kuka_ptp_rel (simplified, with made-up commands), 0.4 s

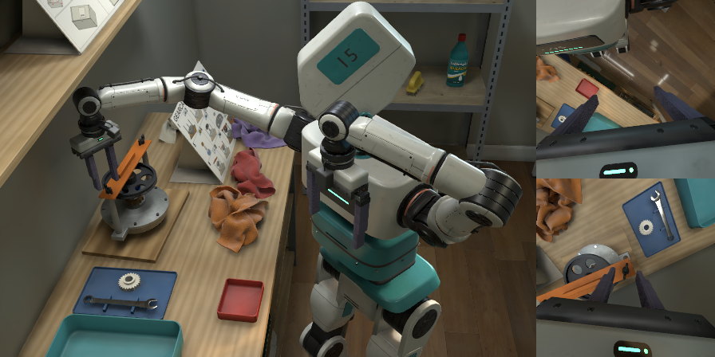R joints 121 54 -123 48 107 -97 71, 513 -554 275, 0 0 -100, 99 16 0, 47. L joints 155 36 -104 108 -33 101 -110, 272 139 447, 0 0 -100, 0 100 0, 128. Torso joints 394. Base. Camera 951 866 1330, -46 -65 -61, -80 60 -4

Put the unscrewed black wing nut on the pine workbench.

R: PTP_REL {A1 -1.92, A2 1.71, A3 0.44, A4 2.50, A5 -0.28, A6 2.53, A7 3.21}
